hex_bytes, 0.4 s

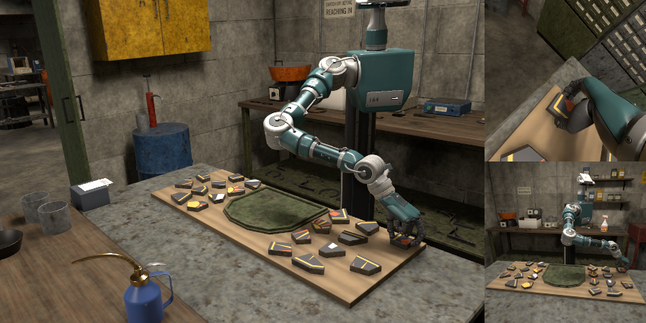R 427 598 1008, -1 100 1, 78 1 -62, 45, tips 15 17 124, 24 78 125, 6 76 125, -9 40 60, -21 40 54. Base. Camera 636, -2 32 95, 100 6 0

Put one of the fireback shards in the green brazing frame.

82573D65C800800800AEC80080080080080080080080080080180A7EB7FD80F7E7800800800
